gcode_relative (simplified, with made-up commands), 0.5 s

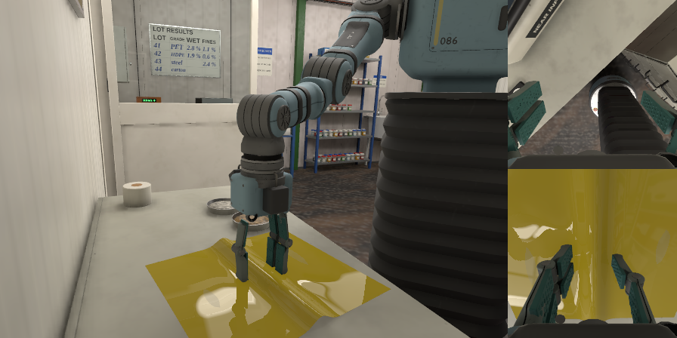R 508 -310 19, 0 0 -100, 82 -57 0, 52. L 551 213 200, 0 0 -100, 0 -100 0, 120. Camera 931 -146 275, -90 -38 -22, -39 92 2

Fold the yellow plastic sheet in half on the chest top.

T1 G91 G1 X2.7 Y-1.7 Z-0.3 A0.1 B0.1 C0.1 S48.1
T2 G91 G1 X0.0 Y-0.1 Z0.0
